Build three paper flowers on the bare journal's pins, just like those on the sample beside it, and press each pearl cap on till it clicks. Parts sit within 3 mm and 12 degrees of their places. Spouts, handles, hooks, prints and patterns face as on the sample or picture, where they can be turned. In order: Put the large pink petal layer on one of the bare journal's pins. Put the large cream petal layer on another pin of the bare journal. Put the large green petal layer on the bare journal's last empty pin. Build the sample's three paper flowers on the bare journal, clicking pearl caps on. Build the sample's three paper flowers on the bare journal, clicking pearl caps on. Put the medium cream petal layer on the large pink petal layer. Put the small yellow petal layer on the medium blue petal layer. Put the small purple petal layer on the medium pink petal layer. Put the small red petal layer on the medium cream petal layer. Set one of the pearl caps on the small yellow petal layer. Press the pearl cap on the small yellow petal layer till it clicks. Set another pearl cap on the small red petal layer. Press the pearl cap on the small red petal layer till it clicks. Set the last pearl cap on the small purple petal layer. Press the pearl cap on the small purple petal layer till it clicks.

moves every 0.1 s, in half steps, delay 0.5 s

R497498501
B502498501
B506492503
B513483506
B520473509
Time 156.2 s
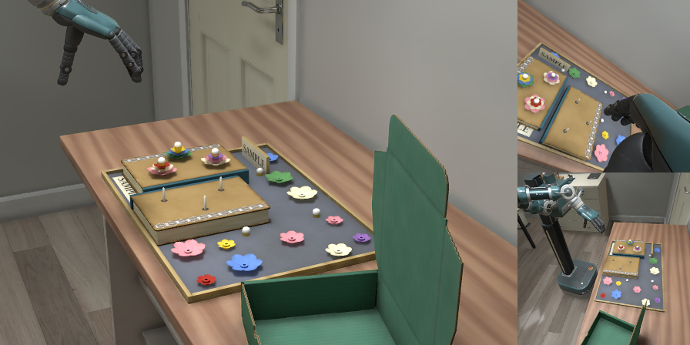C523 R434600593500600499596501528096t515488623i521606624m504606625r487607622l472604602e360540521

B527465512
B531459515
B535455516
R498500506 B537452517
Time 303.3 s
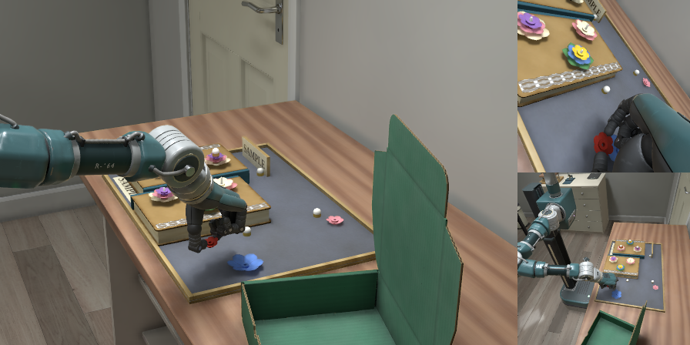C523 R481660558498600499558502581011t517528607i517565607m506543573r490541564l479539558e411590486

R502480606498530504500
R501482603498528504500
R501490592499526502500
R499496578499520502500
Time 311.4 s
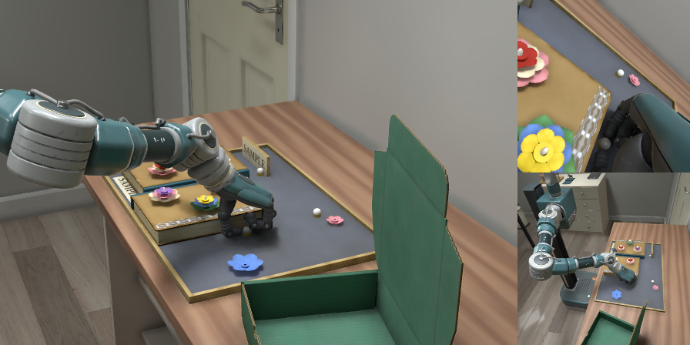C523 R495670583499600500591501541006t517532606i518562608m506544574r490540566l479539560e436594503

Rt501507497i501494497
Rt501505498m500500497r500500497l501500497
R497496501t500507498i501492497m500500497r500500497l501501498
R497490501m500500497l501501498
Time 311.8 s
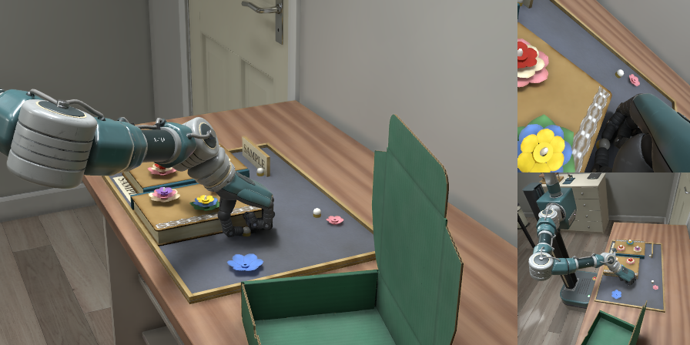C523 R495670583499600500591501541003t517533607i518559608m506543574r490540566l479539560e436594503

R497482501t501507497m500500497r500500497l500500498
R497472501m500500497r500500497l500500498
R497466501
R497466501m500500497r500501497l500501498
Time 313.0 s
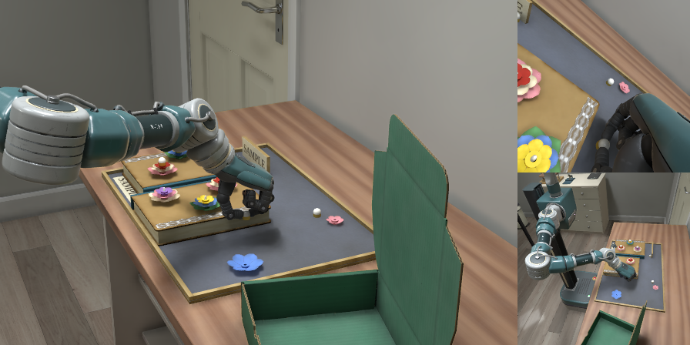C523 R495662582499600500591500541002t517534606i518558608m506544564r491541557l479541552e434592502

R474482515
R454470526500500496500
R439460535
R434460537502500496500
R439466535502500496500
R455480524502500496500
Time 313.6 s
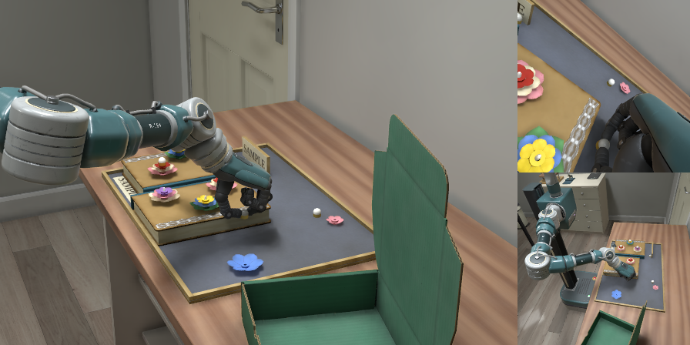C523 R494661583500600500591500541003t517534606i518558608m506545563r490542556l478542551e434592501

R471492516
R486500507
R493502506
hold
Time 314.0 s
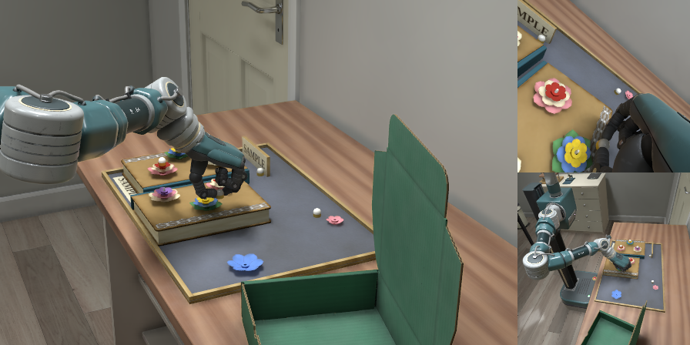C523 R482654589503600501591497541003t517534606i518558608m506545563r490542556l478542551e433591501

hold
hold
R498506499
R498512499e500496500
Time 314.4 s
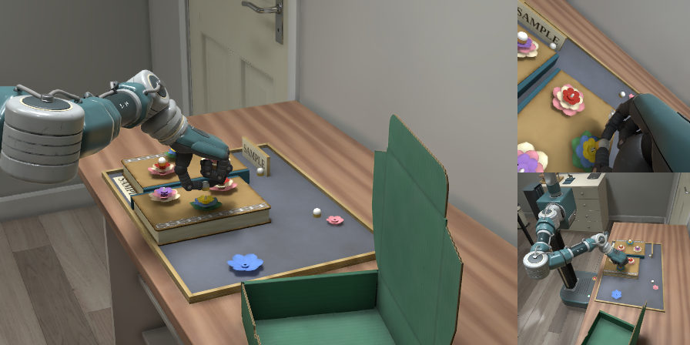C523 R478652592504600502591496541003t517534606i518558608m506545563r490542556l478542551e433592501

R498514499
R497510501
R496510500
R497508501
R497506501
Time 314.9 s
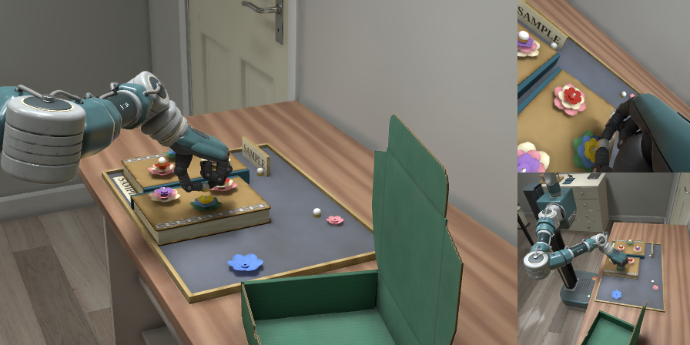C523 R477654592504600502591496541003t517534606i518558608m506545563r490542556l478542551e434592501

R497506501
hold
hold
Rt501505498i501494497r500501500
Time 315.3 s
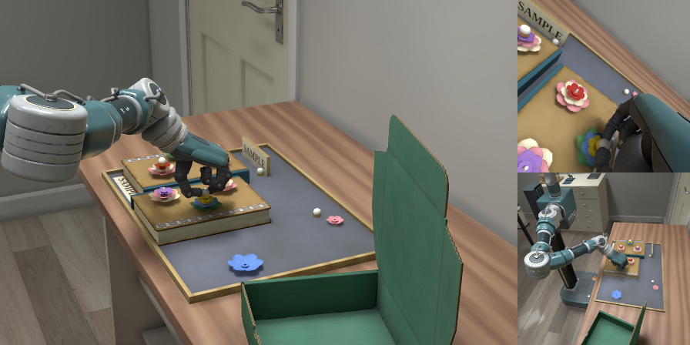C523 R477656592504600502591496541003t517534606i518558608m506545563r490542556l478542551e434591501

Rt500502499i500498499r500501500
Rt500499500i500501500r500499500
Rt500498500r500499500
Rt500497501i500502500
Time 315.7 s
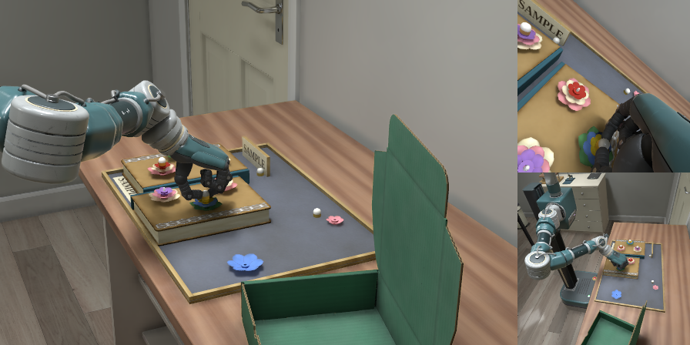C523 R477657592504600502591496541002t517534606i518558608m506545563r490542556l478542551e434592502

R497498501t500497500i500502500
Rt500496500i499504500
Rt500499500
Ri499503500m500499505r500500503l501498502
Ri500502500m500498507r500499504l500499503
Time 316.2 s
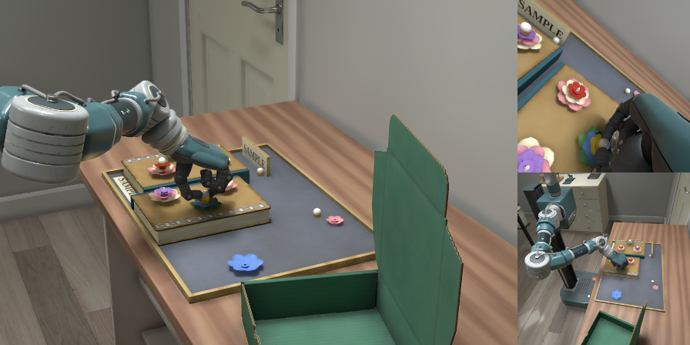C523 R477657592504600502591496541004t517533606i518559608m506545563r490542556l478542551e434592502

Rm500498508r500499507l500498506
Rm500500506
Rm500501504r500499504l500500503
R497492501m500501503r500500502l500500502
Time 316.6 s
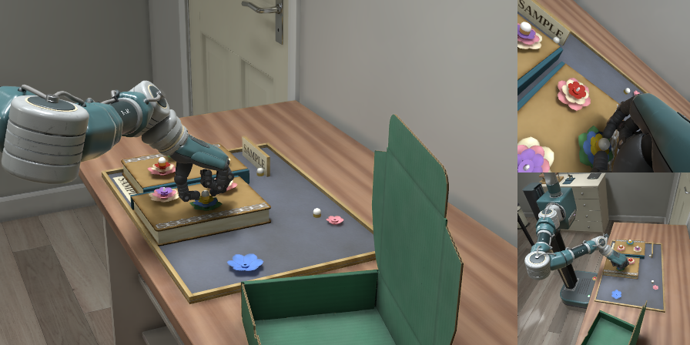C523 R477657592504600502591496541010t517529606i518563608m506545563r490542556l478542551e434592502

R497484501t500503500i500497500r500500502l501499502
R499482502498500504500t500505500i500495500l501499502
R499486502497498507500i500495500
R499490502i501494500
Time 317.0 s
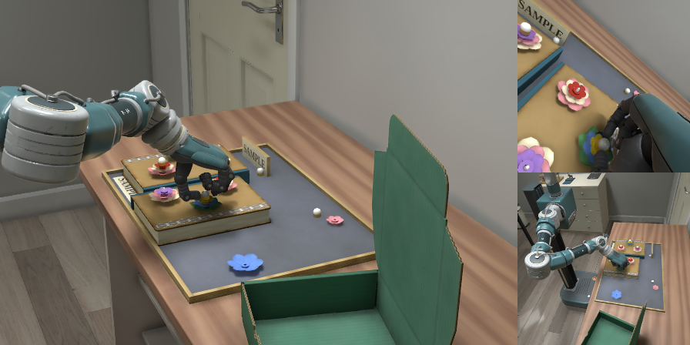C523 R477657592504600502591496541009t517530607i518564608m506542571r490541563l478540557e434592502

Ri501494500
Rt500501500i501494500
R497502501t500502500i501494500
R497508501t500503500i500496499
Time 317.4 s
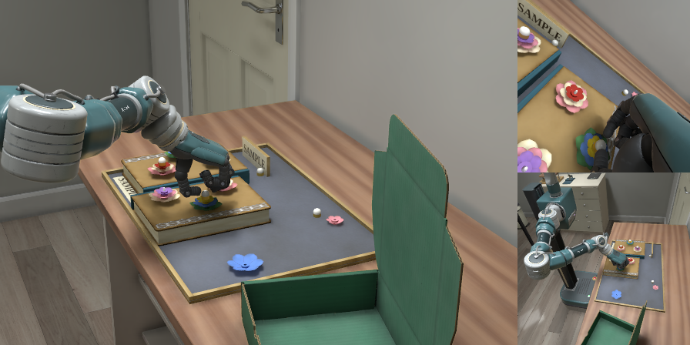C523 R477655592503600501591497541006t517532607i518562608m506543574r490540565l479539559e434591501

R497514501t500503500
R497520501t500500499
R497526501t501502498i501497498m500500499l500500499
R498530499m500500498r500500498l500501498
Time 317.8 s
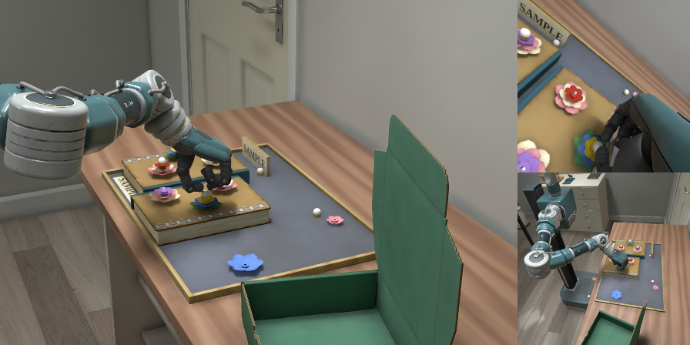C523 R477654592500600500591500542000t517535607i519555609m506543574r490540566l479539560e434591502

R496532498i500497500
Rm500500498
R498530499
hold
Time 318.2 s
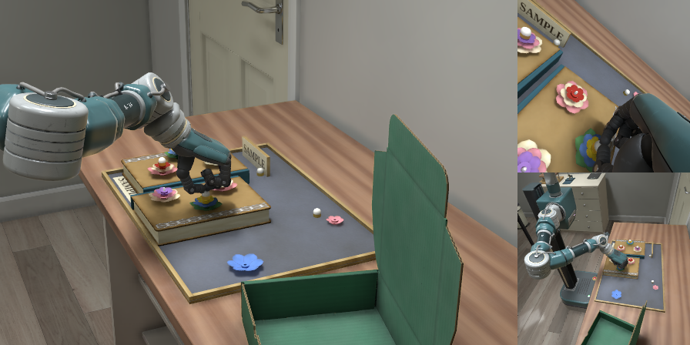C523 R477655592501600501591499542000t517537606i519551606m507543574r490540566l479539560e435591502

hold
R498514499
R503498499496502505500i500498502m500500499r500500499l500500499
R524484504497506503500t501500501i500502502m499500500r499500500
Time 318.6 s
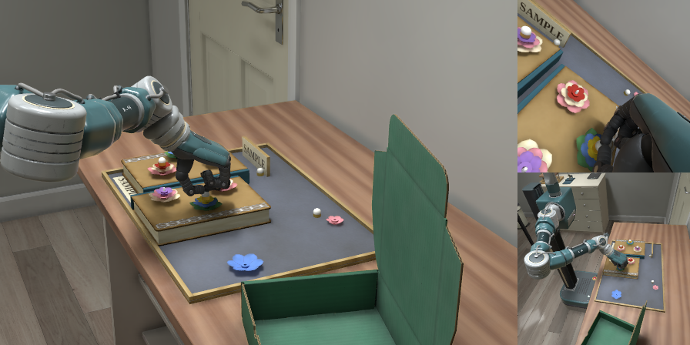C523 R478655592502600502591498542000t517537604i520551604m507543572r490540564l479540558e435592502

R552476510498512499500t500496503i498510503m500500502r500500501l500499501
R579486515500516500500t500493503i498514502r500500502l500499502e536488533
R593504517500518500500t500493502i498512501m500500502r500500502l500500502
R601516518500518500500m500500502
R599524517501518498500t500498499r500500501
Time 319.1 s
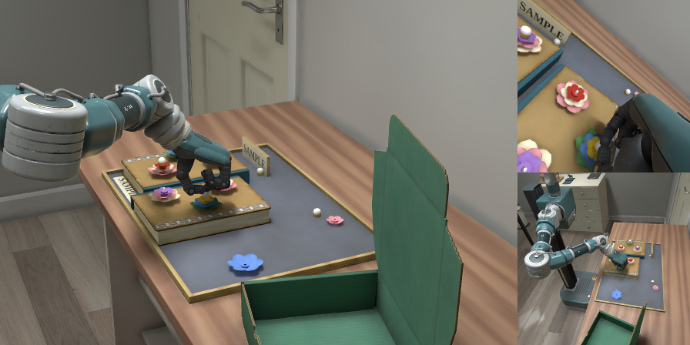C523 R478655592500600501591500542000t517536605i520549605m507543571r490540564l479540558e435591502

R600528515501516498500
R598532516499514497500
R589532515499512497500e536512562
R575530513501510498500
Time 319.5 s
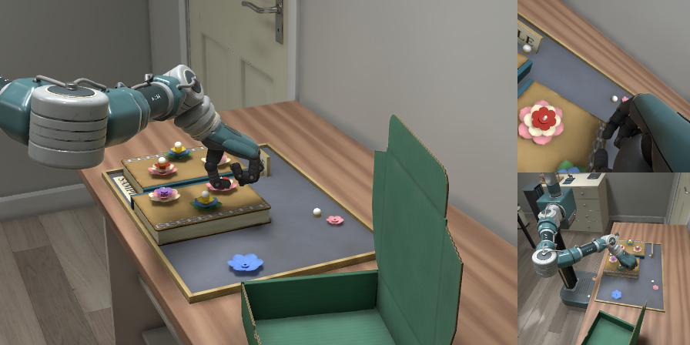C523 R493653594499600500595501533007t517531608i518562608m507543573r490540565l478539559e441590509

R551520507501506498500
R528514506
R512506503
R504502502
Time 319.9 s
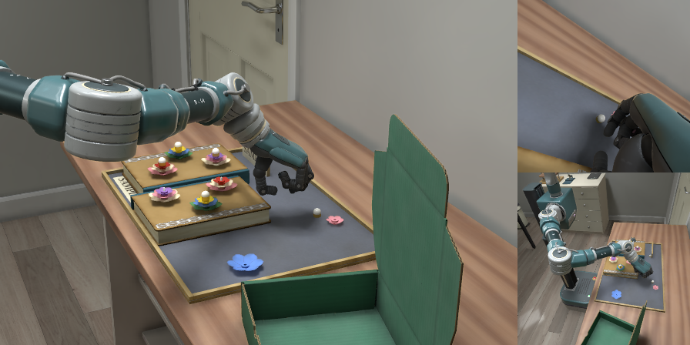C523 R514659598499600500598501522010t517529607i517565608m507543574r490540566l478539559e450593521

R500500500
hold
hold
hold
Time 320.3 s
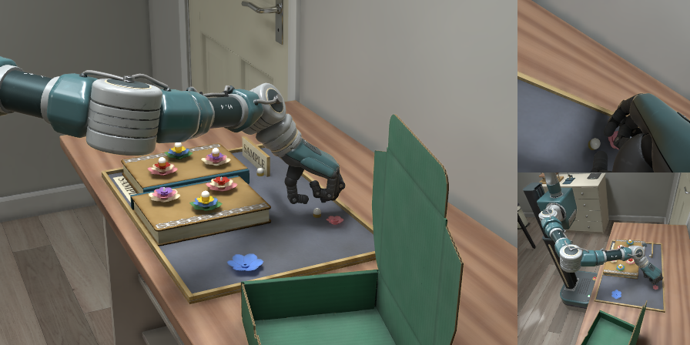C523 R526664600499600500599501517010t517529606i517565608m507543574r490540566l478539559e454595530

R497508501
R497518501
R497526503
R497524503
R497516501
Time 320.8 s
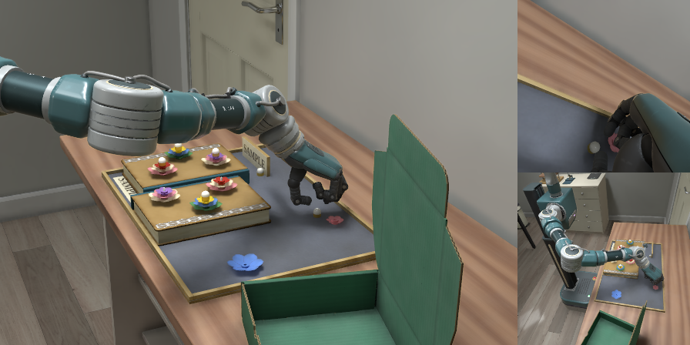C523 R527664600500600500599500517010t517529606i517565608m507543574r490540566l478539559e454595530

R498506499
hold
hold
Rt500505500i501495500
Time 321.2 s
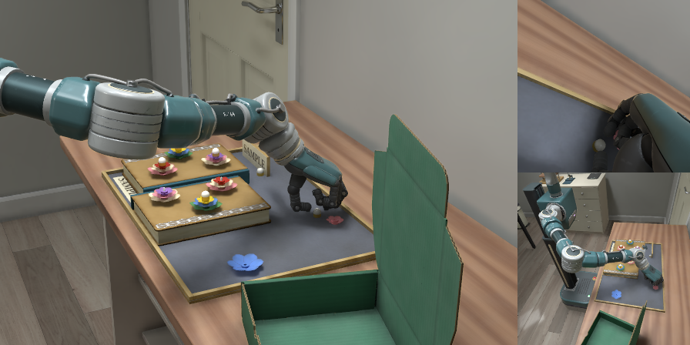C523 R527668600500600500599500517010t517529606i517565608m507543574r490540566l478539559e455597531

hold
Ri501495500
Rt500502500i500495500
hold
Rt500499499i500498499m500500499
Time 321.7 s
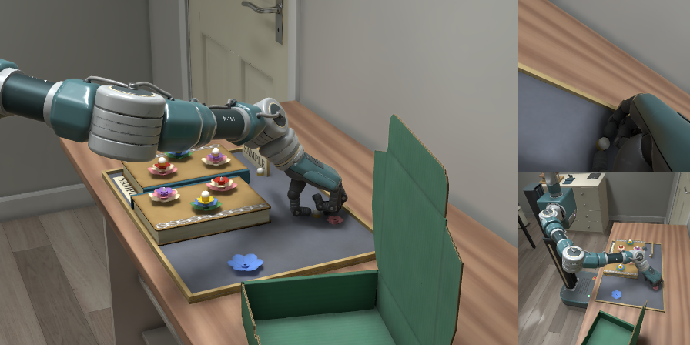C523 R527670600500600500599500517010t517529606i518565608m507543574r490540566l478539559e455598531

R497500501t501503497i501496497m500500497r500500497l501500498
Rt501506496i501494496
R497496501m500500497r500500497l501500497
R497490501t500507497i501492496m500500497r500500497
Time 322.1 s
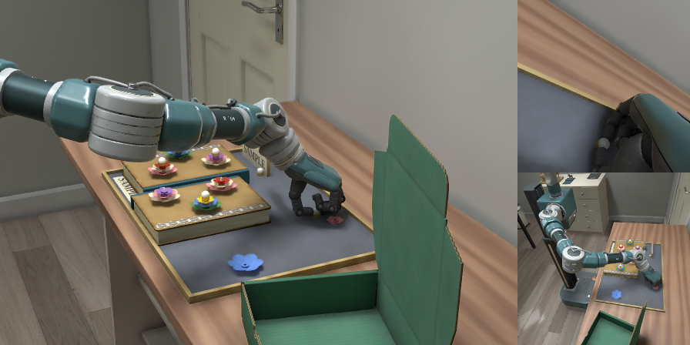C523 R527670600500600500599500517003t517533607i518559608m507543574r490540566l478539559e455598531

R497482501m500500497r500500497l501500498
R497472501m500500497r500500497l500500498
R497466501m500500497r500500497l500500498
R497466501
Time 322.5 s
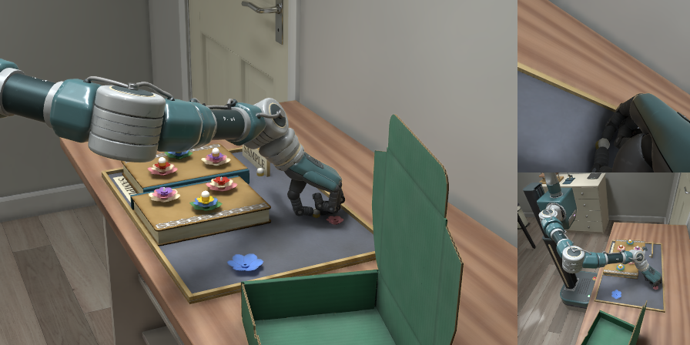C523 R527670600500600500599500517002t518534606i518558608m507543572r490540564l479539558e455598531

R497474501m500500497r500501497l500501498
hold
R497496501
Rm500501498r499501499l500501498
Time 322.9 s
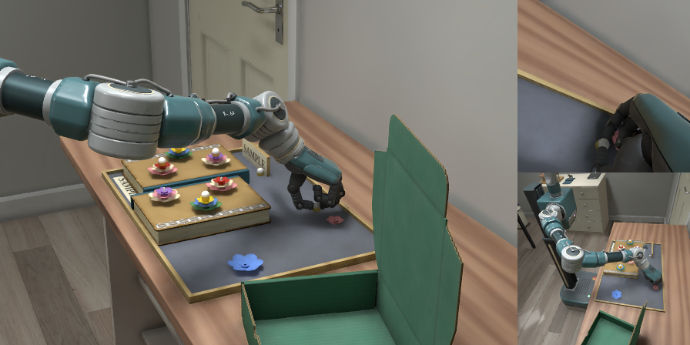C523 R527666600500600500599500517002t518534606i518558608m507543568r490540560l479540555e454597531

hold
R488498503500502500500
R473494508498504499500i502492496m500501499r500502499e499494497
R451486513498512499500e497488492
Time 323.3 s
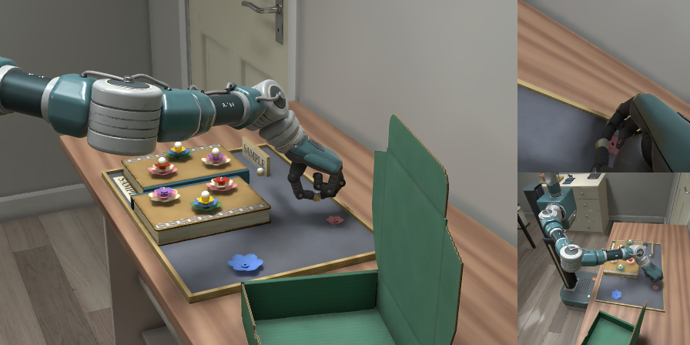C523 R527662600500600500599500517002t518534606i518558608m507544565r490541557l479541552e454595530

R428476521501522498500
R410472526501530498500
R407466529499536497500
R407468529499538497500
R407468529499540497500e514492532
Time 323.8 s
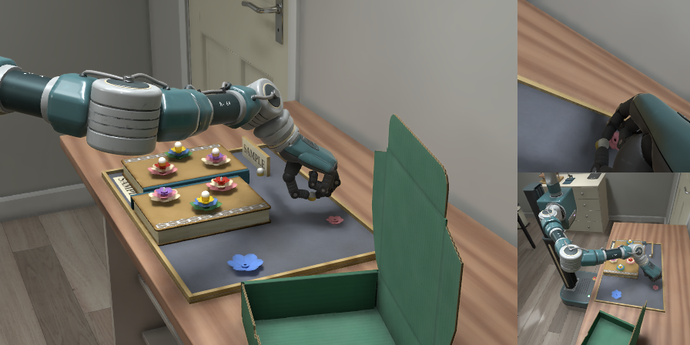C523 R524662601500600500599500515003t518534606i519558608m507545563r490543556l478541551e454594529

R406476526499538497500e516492538
R408486525498532499500
R423498521498524499500
R447502516
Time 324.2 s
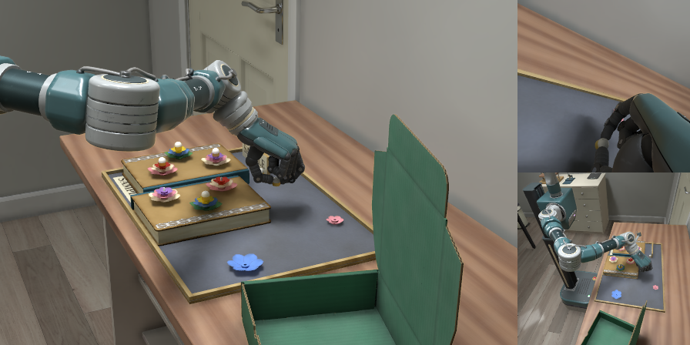C523 R506656606502600500600498493003t518534606i519558608m507545563r490543556l478541551e454593529

R470506509499506502500
R485504504499502502500
R492502503
hold
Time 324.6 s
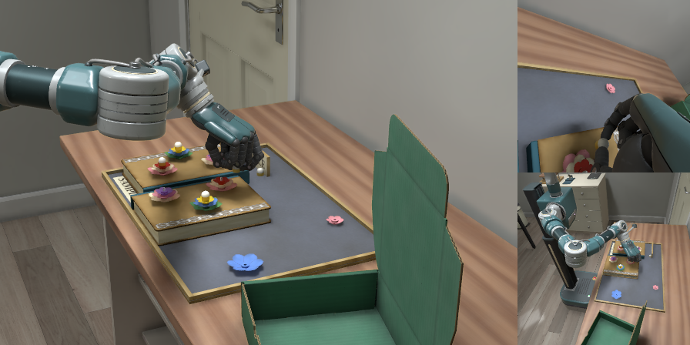C523 R488652610504600499595496469003t518534606i519558608m507545562r490543556l478541551e457592536

hold
hold
R498504499
R498510499
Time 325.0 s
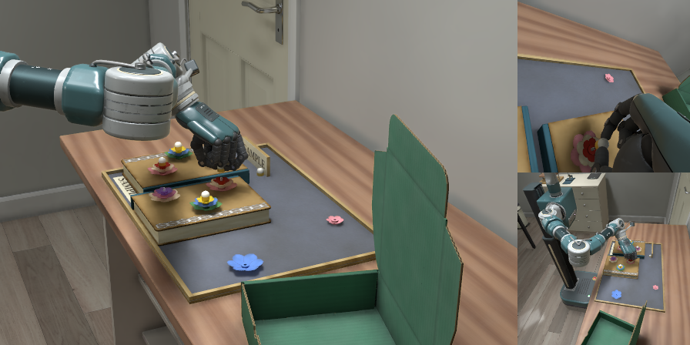C523 R483653612504600499594496465003t518534606i519558608m507545562r490543556l478541551e458593539

R498514499
R499512502
R499508502
R497506501
R497506501
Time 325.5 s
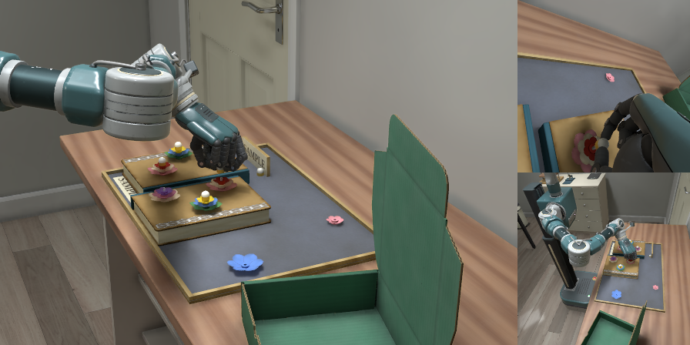C523 R483653612504600498594496465003t518534606i519558608m507545562r490543556l478541551e458593539

R497506501
hold
hold
hold
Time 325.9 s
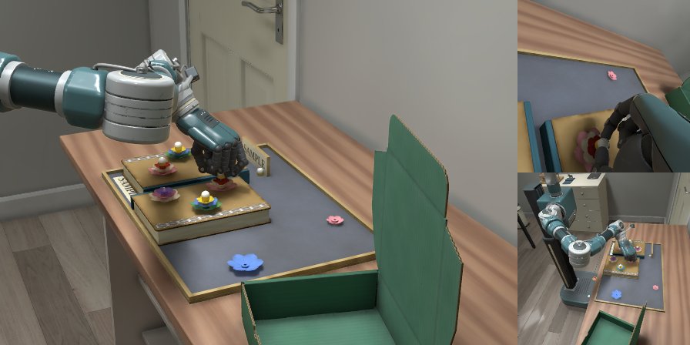C523 R483656612504600498594496465003t518534606i519558608m507545562r490543556l478541551e458595539

Rt500503499i500495498
Rt500501500i500499500
Rt500499500i500501500
Rt500498500i500502500
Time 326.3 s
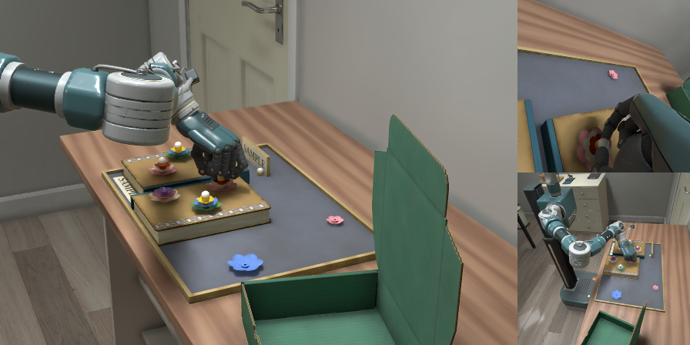C523 R483657612504600498594496465003t518534606i519558608m507545562r490543556l478541551e458595540

Rt500497500i500503500
Rt500497500i500503500
Rt500497500i500505500m500500501r500499501l500500501
Rt500499500i499504499m500499505r500498504l500499503
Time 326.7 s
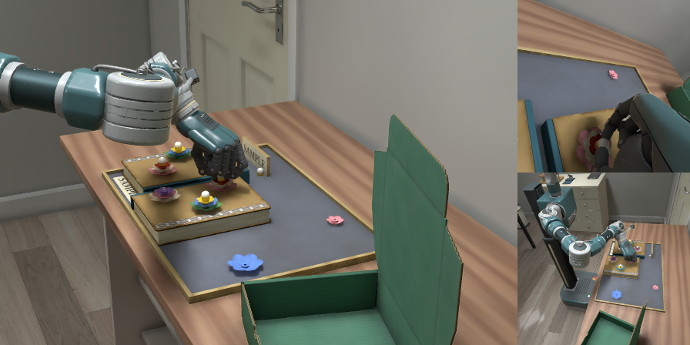C523 R483657612504600498594496465003t518534606i519558608m507545562r490543556l478541551e458595540

Rm500498507r500499503l501497504
Ri499500500m500498508r500498506l501498505
Rm500500506r500500504l500499503
Rm500500504r500500504l500500502
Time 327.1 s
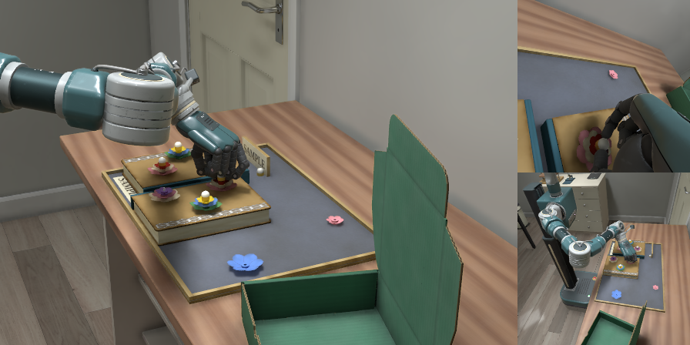C523 R483657612504600498594496465008t518530606i519562608m507545563r490543556l478541551e458595540

R497494501r500500502l500500502
R497486501m500500502r500500502
R497482501501500503500t500505500i501495500r500499503l501500503
R499484502502500505500r500499502
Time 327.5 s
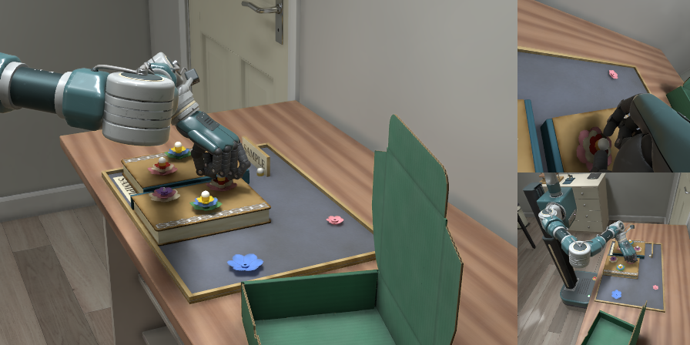C523 R483657612504600498594496465009t518530606i518565608m507543571r490541561l479539556e458595539

R499490502503500508500i500495500
R499492502i500495500
Ri500495500
R497500501t500502500i501494500
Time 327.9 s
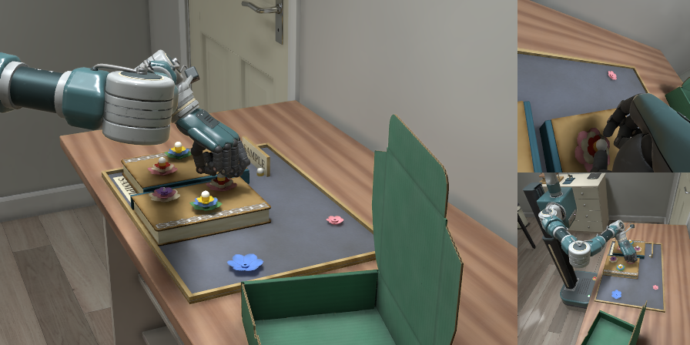C523 R483655612504600498594496465009t518530606i518564608m507543574r490541564l478539558e458595539

R497506501t500503500i501495499
R497512501t500503500
R497516501t500503500e500504504
R497522501t500501499i500497499e501502503
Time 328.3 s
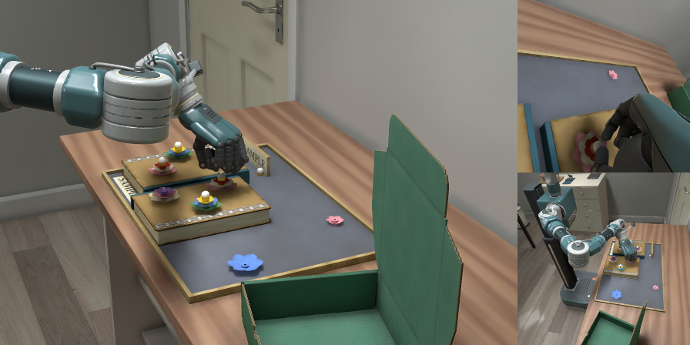C523 R483653612500600500594500465001t518535606i518557608m507543574r490540566l479539560e458594538

R498528499t500502499i500497499m500500498r500500498l500500498
R498532499
R496532498m500500497r500501498
Rt501502501r500501498l500501499
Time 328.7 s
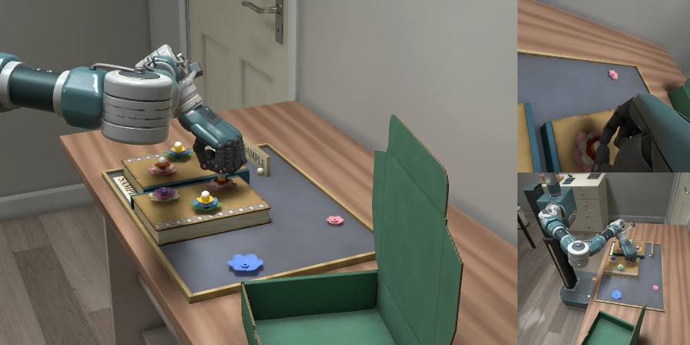C523 R483654612500600500594500465000t518537606i519552607m507543574r490540566l479539560e458594538

hold
hold
R496514498
R497500501497502503500
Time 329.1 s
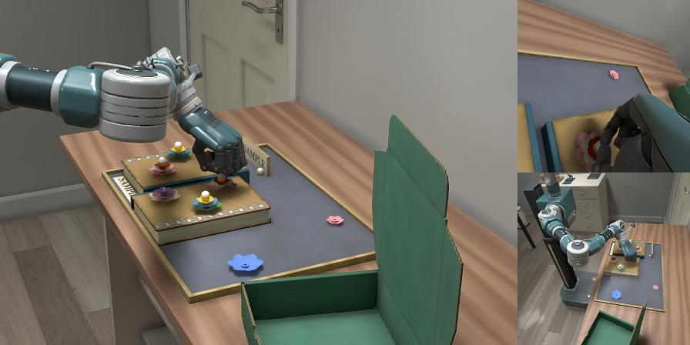C523 R483655612501600501594499465000t517537603i520551605m507544573r490540564l479539558e458594539

R503490514497510503500
R510484528497520501500
R517488542497528501500t500500501i499503501r500500501
R518498549497534501500t500495502i499510501m499500502r500500502l500500501
R519510552497538501500t500492502i498514501l500500502e514504589
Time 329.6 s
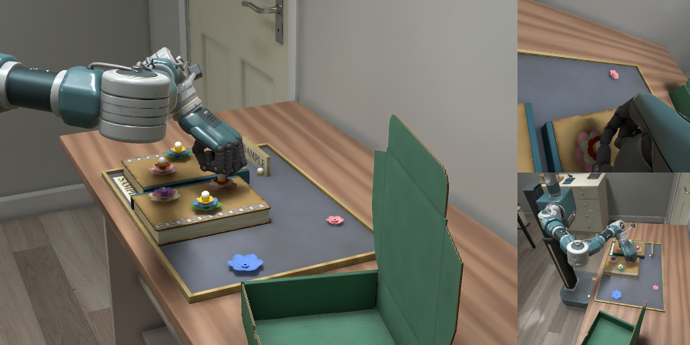C523 R483655612501600501594500465000t517537604i520550605m507544571r490541563l478540557e458594538

R523514553497538501500t500492502m500500502r500500502e510490592
R524514554497538501500t500496500m500500502e506474596
R525516557499536502500r500499501l501499501e500488596
R528518560500536500500i500501500e494508600
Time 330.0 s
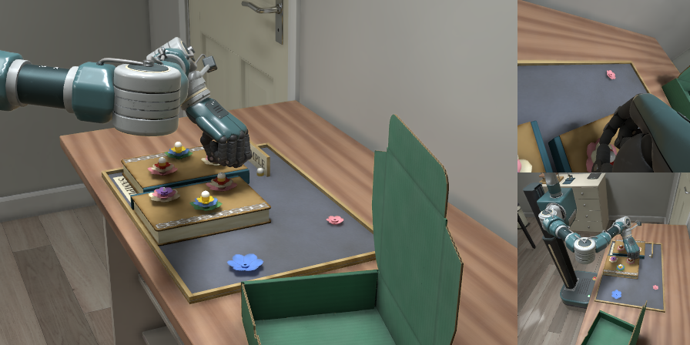C523 R486653618499600499587500451000t518537605i519551607m507543571r490541563l478540557e460594547

R527524562499536502500
R527526562497534501500
R525526557498528499500
R517522542498518499500
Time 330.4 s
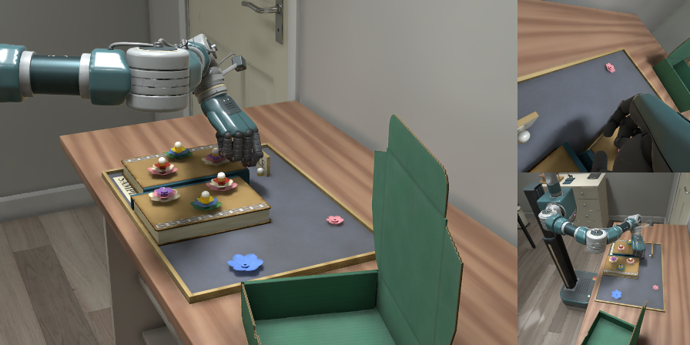C523 R491657629497600497571500430010t518529607i518564608m506543574r490541566l478540559e462593565

R511514524
R504506511
R500504504501500498500
hold
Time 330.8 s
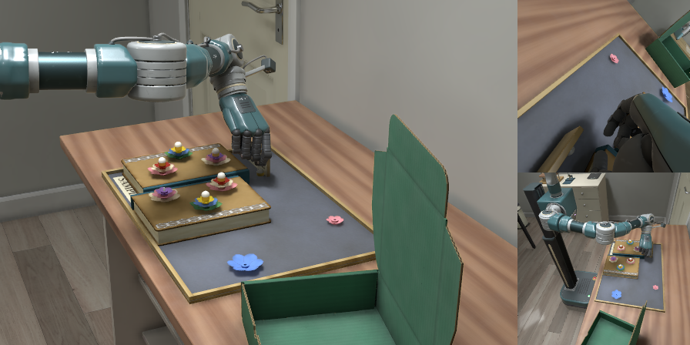C523 R497661642495600497552500414010t518529607i518565608m506543574r490540566l479539560e459596586

hold
hold
R500508500
R500518500
